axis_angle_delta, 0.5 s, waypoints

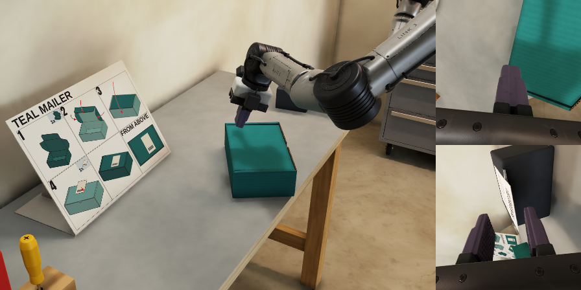R 323 -350 92, 96 -12 -26, -25 3 -97, 40. L 544 134 174, 31 9 -95, -91 -27 -32, 0. Base. Camera 349 1280 778, 19 -84 -50, -98 -22 1

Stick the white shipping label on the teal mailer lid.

right position: 2.8 -0.4 -0.9; rotation: 0.10 0.99 -0.08 0.2
left position: 0.0 0.0 0.0
base: 0.0 0.0 0.0
